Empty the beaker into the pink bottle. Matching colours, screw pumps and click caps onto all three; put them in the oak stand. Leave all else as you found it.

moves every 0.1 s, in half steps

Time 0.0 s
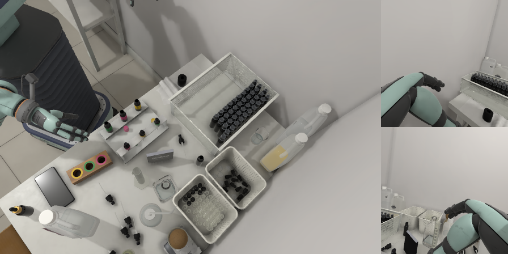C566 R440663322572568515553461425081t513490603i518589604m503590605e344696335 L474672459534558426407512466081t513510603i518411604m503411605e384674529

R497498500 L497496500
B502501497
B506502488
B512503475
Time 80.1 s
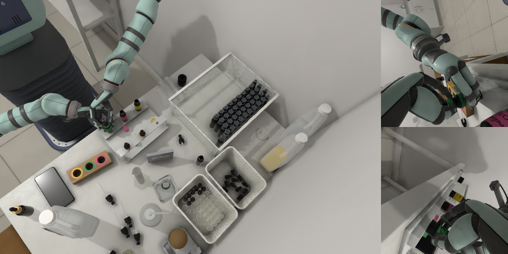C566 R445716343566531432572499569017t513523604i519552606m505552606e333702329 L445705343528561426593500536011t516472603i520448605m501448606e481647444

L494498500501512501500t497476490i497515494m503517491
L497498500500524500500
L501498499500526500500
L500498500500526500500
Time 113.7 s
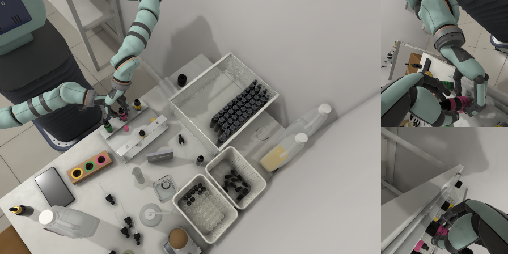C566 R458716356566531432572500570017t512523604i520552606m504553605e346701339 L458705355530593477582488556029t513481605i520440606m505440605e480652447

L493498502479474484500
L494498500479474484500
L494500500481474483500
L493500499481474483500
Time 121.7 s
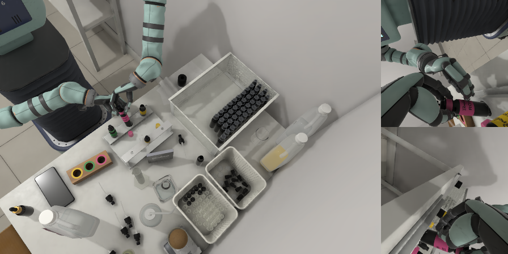C566 R458716356566531432572500570000t512537601i519543603m505546603e346702339 L458705356494562422600499492013t505474603i520451605m505447605e481624437

Rt501498503i501500502 Lt510473489i498511495m500515492
Rt500501501i501497501 Lt510471488i497513494m500516491
Rt500506498i499497499m500496499 Lt511471488m499516492
Rt502517492i498491495m500490496
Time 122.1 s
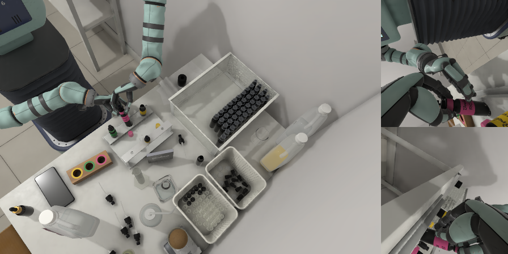C566 R458716356566531432572500570000t513536604i520544606m505550605e346702339 L458705356494562422600499492012t506474604i520451605m508448605e481624437

Rt503527485i496486492m499485493
Rt503521489i497489494m499489495 Lt513471487i498512495
Rt503512494i498493497m500494497 Lt512475490i499510496m497513493
Rt502504498i499496499m502497499 Lt512476491m497513494
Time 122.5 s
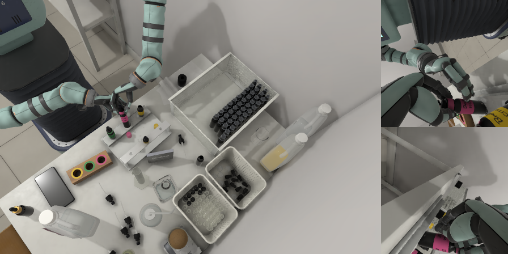C566 R458716356566531432572500570000t512545601i520541604m504546603e346702339 L458705356494562422600499492013t509475604i520450605m506448605e481624437

Rt502500500i499499500m501499500 Lt511473489i498512495m498514493
Rt501497502i499499500m501500501 Lt510471487i497514494m500514493
Rt501498501
Rt501500500 Lt504475490i497513495m499509495
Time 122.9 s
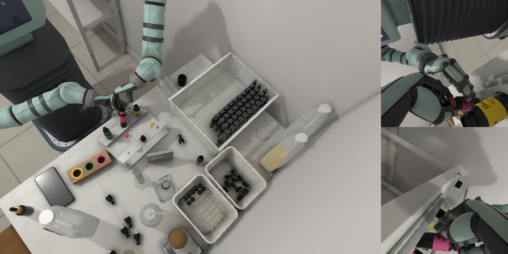C566 R458716356566531432572500570000t512542602i520543605m505547605e346702339 L458705356494562422600499492013t514475604i521449605m506450604e481624437

Rt501502500i499496499m500497499
Rt501503499i499495498 Lt504473489i497514494m499510495
Rt501504498m499496498 Lt503478492i497512496m500507497
Rt502505498i498494498m499496498
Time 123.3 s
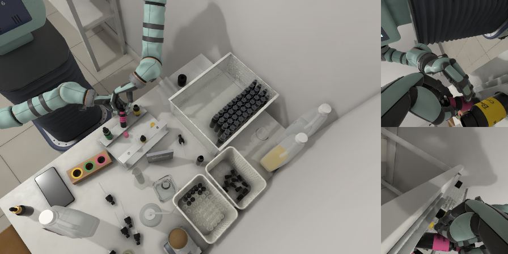C566 R458716356566531432572500570000t512542602i520542605m505547605e346702339 L458705356494562422600499492013t514475604i521449605m505450604e481624437

Rt502506498m500495498
Rt502507498i498494498m500495498 L497496500500494500500
Rt502508496i498494497 L494496500500482500500
Rt502510496i498493497m500494497 L493496499500472500500
